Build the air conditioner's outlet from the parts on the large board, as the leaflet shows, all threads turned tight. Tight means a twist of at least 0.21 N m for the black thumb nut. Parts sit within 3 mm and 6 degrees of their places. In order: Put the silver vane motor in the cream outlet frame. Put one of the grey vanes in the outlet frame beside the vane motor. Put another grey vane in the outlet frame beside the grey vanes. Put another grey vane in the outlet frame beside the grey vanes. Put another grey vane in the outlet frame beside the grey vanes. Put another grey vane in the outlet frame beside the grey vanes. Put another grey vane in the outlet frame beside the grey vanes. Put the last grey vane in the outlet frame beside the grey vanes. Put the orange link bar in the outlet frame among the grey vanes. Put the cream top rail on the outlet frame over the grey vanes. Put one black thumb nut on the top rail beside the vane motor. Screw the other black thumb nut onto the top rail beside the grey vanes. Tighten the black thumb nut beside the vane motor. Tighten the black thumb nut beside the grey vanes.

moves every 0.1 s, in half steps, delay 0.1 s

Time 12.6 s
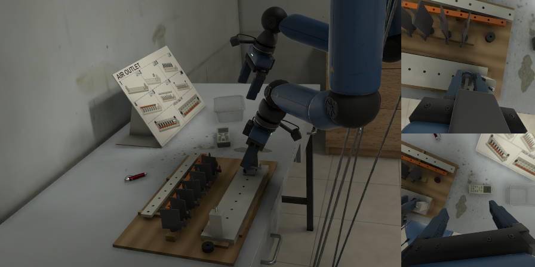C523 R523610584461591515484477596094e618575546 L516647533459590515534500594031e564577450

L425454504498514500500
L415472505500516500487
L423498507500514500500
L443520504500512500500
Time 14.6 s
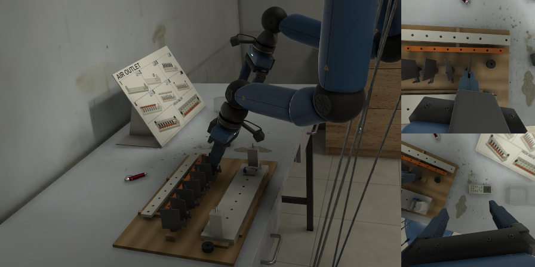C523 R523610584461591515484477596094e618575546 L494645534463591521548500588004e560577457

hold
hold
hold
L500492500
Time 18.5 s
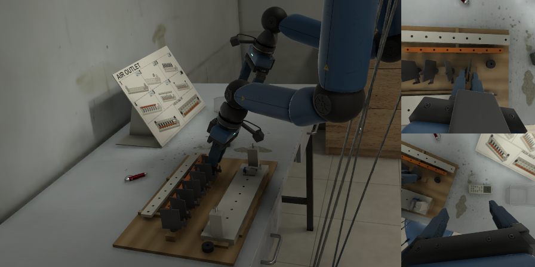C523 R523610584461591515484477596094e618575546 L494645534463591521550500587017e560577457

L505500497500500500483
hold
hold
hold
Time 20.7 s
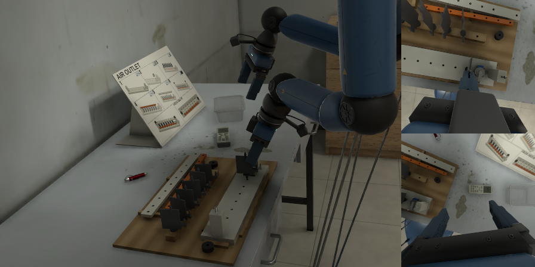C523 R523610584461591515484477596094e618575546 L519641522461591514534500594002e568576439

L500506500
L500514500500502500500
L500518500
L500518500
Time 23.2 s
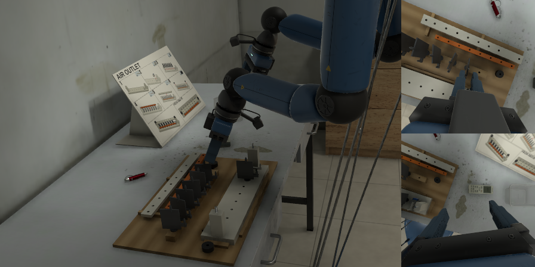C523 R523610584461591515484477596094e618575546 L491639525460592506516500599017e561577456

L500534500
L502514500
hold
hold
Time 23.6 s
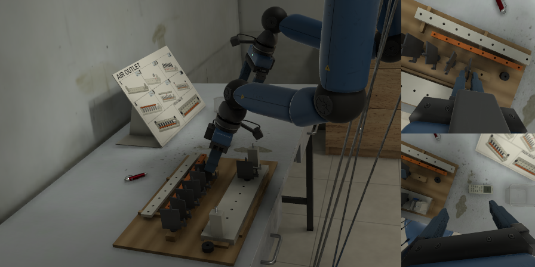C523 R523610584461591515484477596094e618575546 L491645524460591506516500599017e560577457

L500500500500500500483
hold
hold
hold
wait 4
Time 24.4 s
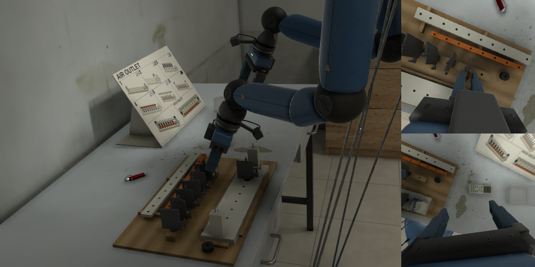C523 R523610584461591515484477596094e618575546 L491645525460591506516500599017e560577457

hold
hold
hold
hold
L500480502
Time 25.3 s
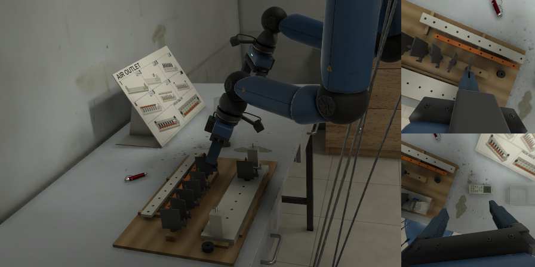C523 R523610584461591515484477596094e618575546 L492640524460591507516500599002e562577455

L581500461500518500500
L585508460500518500500
L576510465500518500500
L550518477500512500500
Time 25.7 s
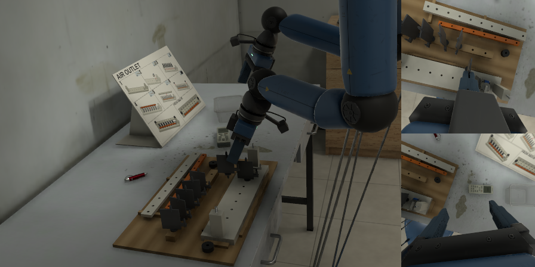C523 R523610584461591515484477596094e618575546 L509637516461591512529500596002e570576440

L524524490500506500500
L510518498
L502504501500500498500
hold
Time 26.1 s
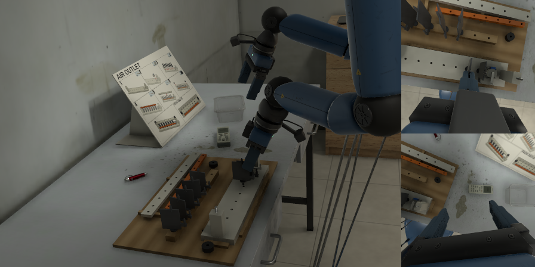C523 R523610584461591515484477596094e618575546 L516641513461591514535500594002e572575433

hold
L500508498
L500516498
L500518500
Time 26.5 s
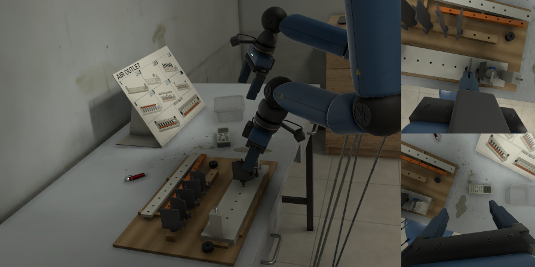C523 R523610584461591515484477596094e618575546 L516642513462592514534500594002e572575434

L500516500
L500510500
hold
hold
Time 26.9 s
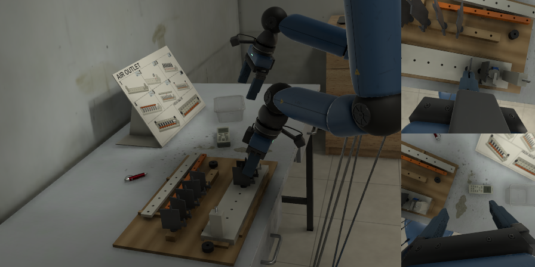C523 R523610584461591515484477596094e618575546 L516645513462592514534500594002e572575434

L500500500500500500515
hold
hold
hold
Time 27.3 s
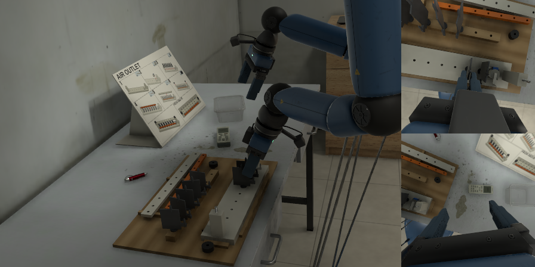C523 R523610584461591515484477596094e618575546 L516645513462592514534500594017e572575434

L500496500
L500480500
L496462499
L479448499500502500500
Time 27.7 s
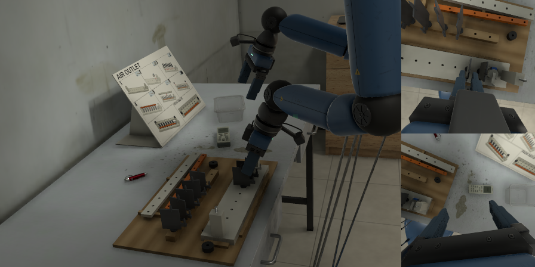C523 R523610584461591515484477596094e618575546 L516642513462592514534500594017e572575434

L456442498500504500500
L430460499500506500500
L409486500500508500500
L405506499500510502500
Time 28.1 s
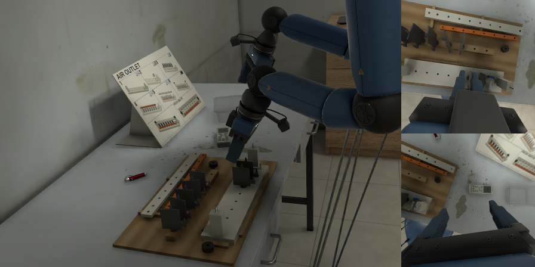C523 R523610584461591515484477596094e618575546 L504632513463592516538500593017e573576438

L413518499499508502500
L440534498498506500500
L465546498500504500500
L485546498
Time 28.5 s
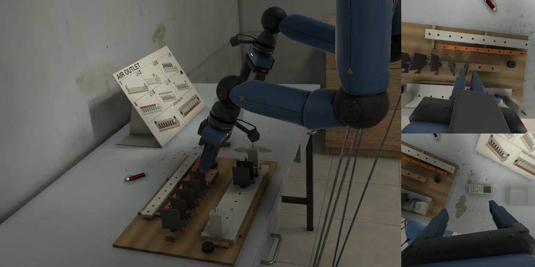C523 R523610584461591515484477596094e618575546 L488638513464592517543500590017e568577448

L498538500
L500522500
L500506500
hold
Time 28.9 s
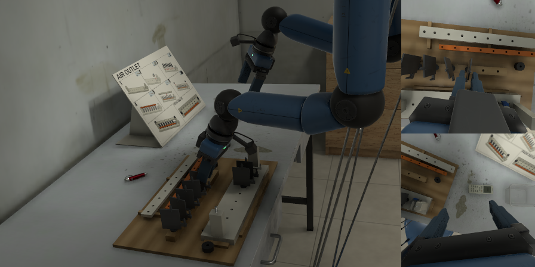C523 R523610584461591515484477596094e618575546 L486645512464592518544500590017e566577449

L500498500500500500483
hold
hold
hold
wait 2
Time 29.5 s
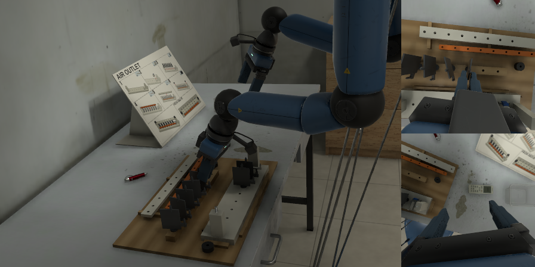C523 R523610584461591515484477596094e618575546 L486645512464591518544500590003e566577449

hold
hold
L500480500
L504458499
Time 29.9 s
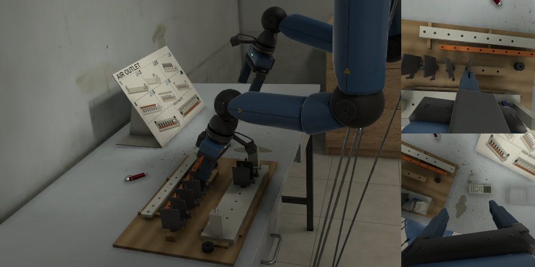C523 R523610584461591515484477596094e618575546 L486644512464592517544500590002e566577449

L517454496500498500500
L534462489500496500500
L561482481500494500500
L584502473500490500500
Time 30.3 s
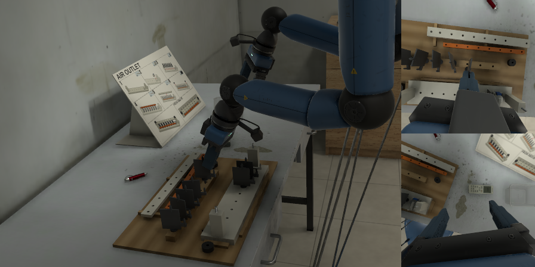C523 R523610584461591515484477596094e618575546 L492635511463591517542500591002e569577446

L592512471500490500500
L584514473500492500500
L555520482500494500500
L527524491
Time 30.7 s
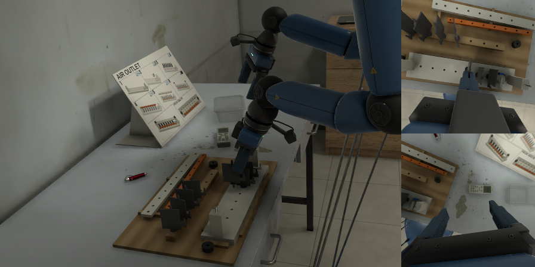C523 R523610583461591515484477596094e618575546 L511638505462591514535501594002e577574432

L510518498
hold
L500500500
hold
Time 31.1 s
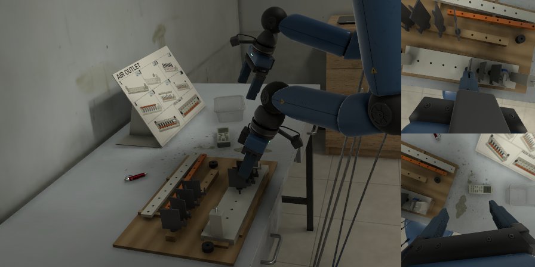C523 R523610584461591515484477596094e618575546 L513641504462591514534500594002e578573430

hold
L500508500
L500516500
L500518500
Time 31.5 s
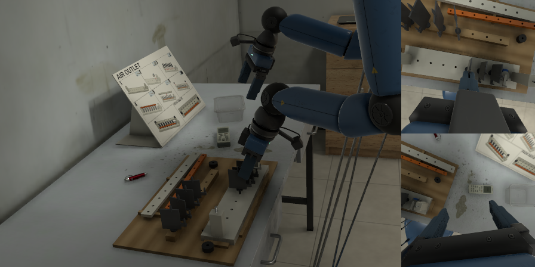C523 R523610584461591515484477596094e618575546 L513642504462591514534500594002e578573430

L500516500
L500508500
L500502500
hold
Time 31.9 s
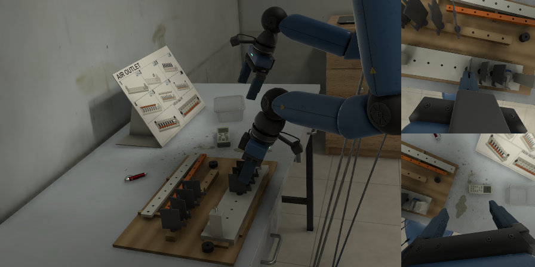C523 R523610584461591515484477596094e618575546 L513645504462591514535500594002e577574431

hold
L500500500500498500515
hold
hold
hold
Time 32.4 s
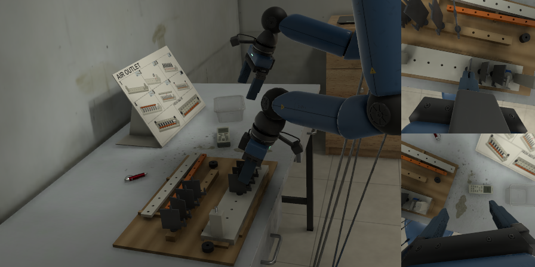C523 R523610584461591515484477596094e618575546 L513645504462591513534500594003e577574431

hold
hold
L500490500
L500472500
L494454499
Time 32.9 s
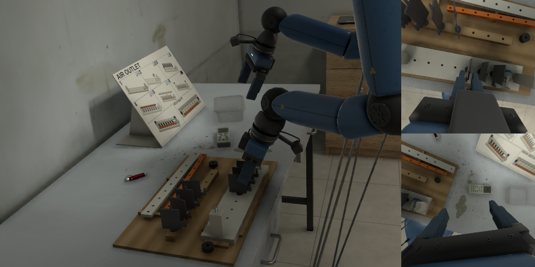C523 R523610584461591515484477596094e618575546 L513644504462591513534500594017e577574431

L479442499500494500500
L454452499500486498500
L425478498500478498500
L406500496500474500500
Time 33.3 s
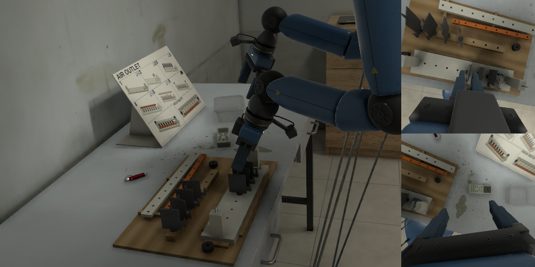C523 R523610583461591515484477596094e618575546 L509634504461591512531500595017e577574433

L403512497500472502500
L417524498500476502500
L441538496498482500500
L467544498498490500500
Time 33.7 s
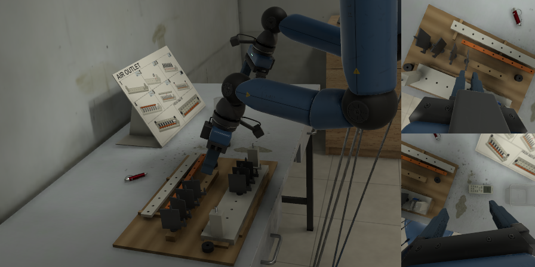C523 R523610584461591515484477596094e618575546 L489635504460592505512500599017e569577446

L485542499500496502500
L498530499
L500512500
hold
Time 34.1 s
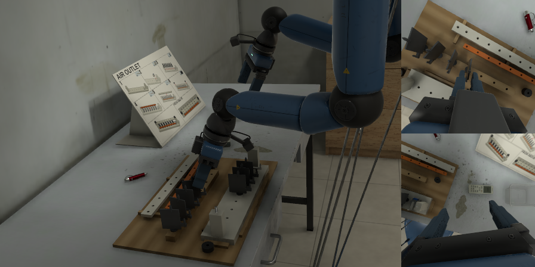C523 R523610584461591515484477596094e618575546 L483645503460591502505500600017e566577450

hold
L502500500500500500483
L502500500
hold
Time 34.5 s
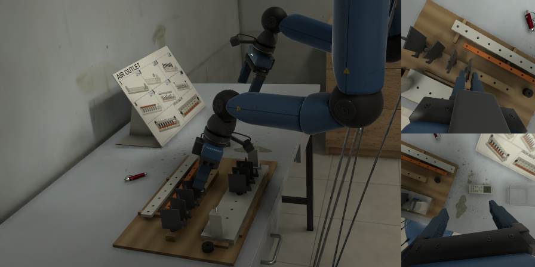C523 R523610584461591515484477596094e618575546 L483645503459591502505500600017e566577450

hold
hold
hold
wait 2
L500478500
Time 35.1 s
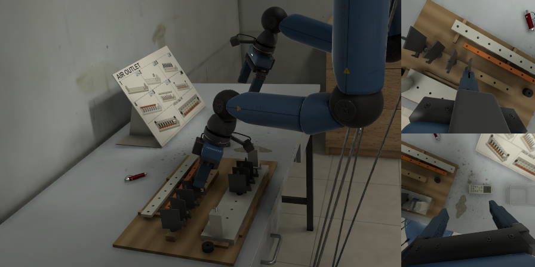C523 R523610584461591515484477596094e618575546 L483645503459591502505500600002e566577450

L504458499500502500500
L525456492500508500500
L548462486500514500500
L575476477500524500500
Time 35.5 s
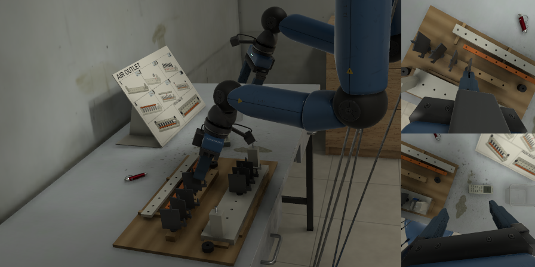C523 R523610584461591515484477596094e618575546 L485638502460591503508500600002e568577447

L594492471500530498500
L590504474500530500500
L575512477500524502500
L546526487500514500500
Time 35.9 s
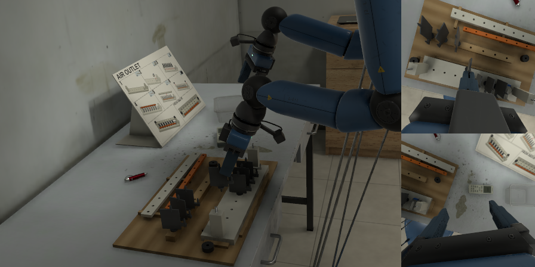C523 R523610584461591515484477596094e618575546 L503635497461591511528500596002e581574433

L517534496
L502524501500502498500
hold
L500500500
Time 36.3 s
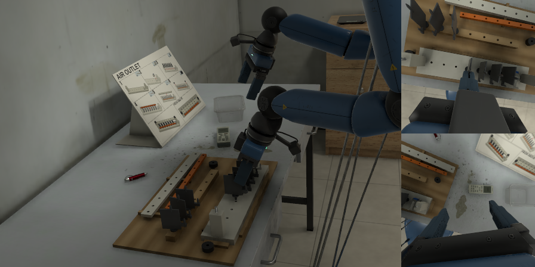C523 R523610584461591515484477596094e618575546 L510641495462591514534500594002e584572429

hold
hold
hold
L500508500
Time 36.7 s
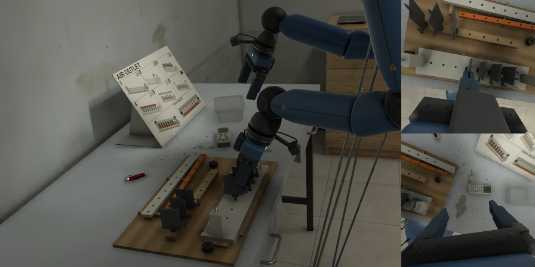C523 R523610584461591515484477596094e618575546 L510641495462592514534500594002e584572429

L500516500
L500518500500500502500
L500516500
L502510500
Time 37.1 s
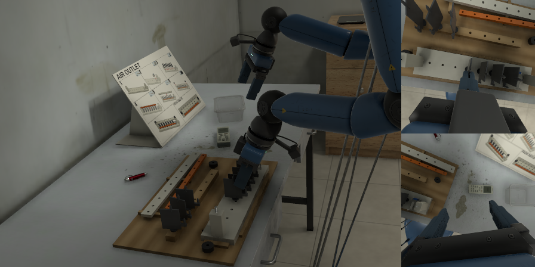C523 R523610584461591515484477596094e618575546 L510644495462591514534500594002e584572429

hold
hold
hold
L500500500500500500515
hold
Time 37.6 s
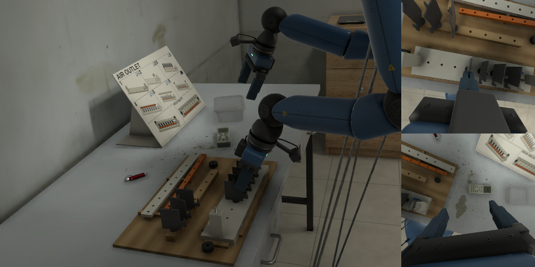C523 R523610584461591515484477596094e618575546 L510645495461591514534500594002e584572429

hold
hold
hold
hold
L500488500
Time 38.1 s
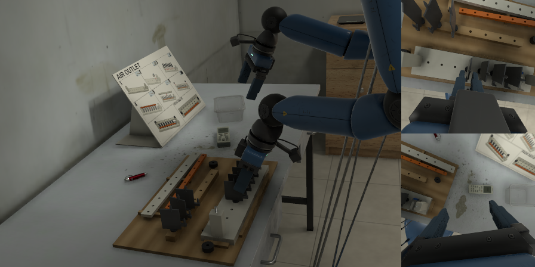C523 R523610584461591515484477596094e618575546 L510645495461591514534500594017e584572429

L500466500
L491450498
L479446497500498498500
L453460495
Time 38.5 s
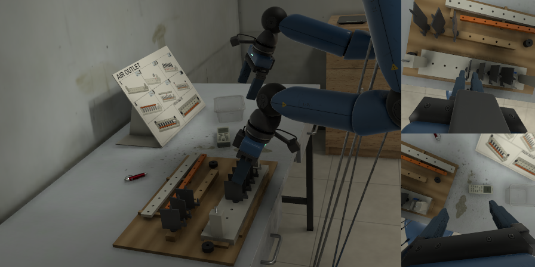C523 R523610584461591515484477596094e618575546 L508637495462591514534500594017e585572429

L420484491500496498500
L400500488500494498500
L394506487500494498500
L411516489
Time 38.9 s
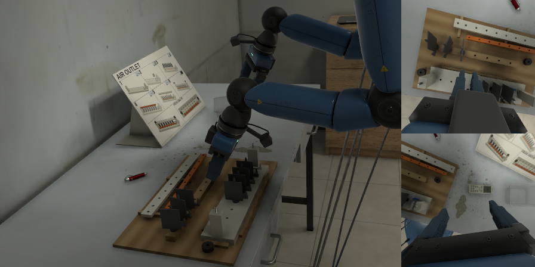C523 R523610584461591515484477596094e618575546 L490634493463592513531499595017e581575440

L440534492498498500500
L472544495
L491544498
L500532500
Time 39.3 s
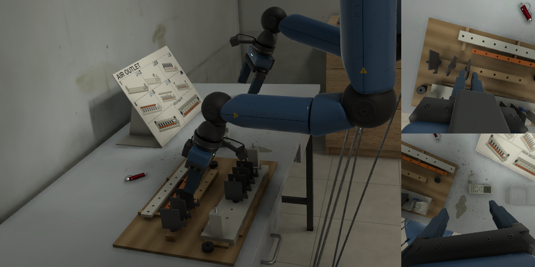C523 R523610584461591515484477596094e618575546 L479642491463592511530500596017e571577448

L502516500
hold
hold
L502498500500498500483
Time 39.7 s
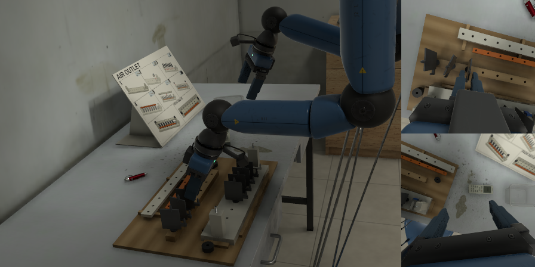C523 R523610584461591515484477596094e618575546 L479645491463592511530500596017e570577448

hold
hold
L500500500
hold
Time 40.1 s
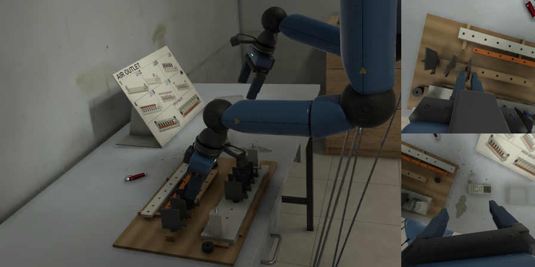C523 R523610584461591515484477596094e618575546 L479645491462592511529500596009e571577448

hold
hold
hold
L500478500
L502458500
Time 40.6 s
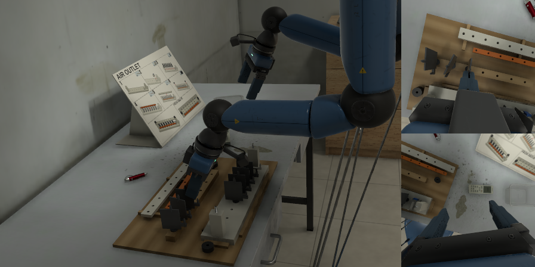C523 R523610584461591515484477596094e618575546 L479645491462592511529500596002e571577448

L518454498500502500500
L538462495
L565482488500504500500
L586502483500506500500
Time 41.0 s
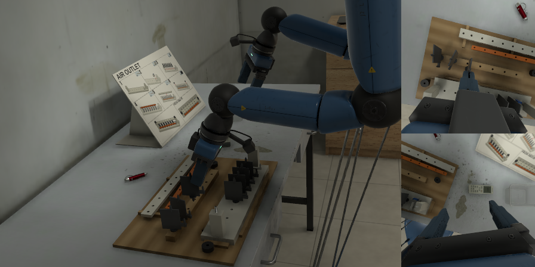C523 R523610584461591515484477596094e618575546 L485635490463592511530500595002e575576445

L595510483500506500500
L587514485502504500500
L557520490502504500500
L528524495
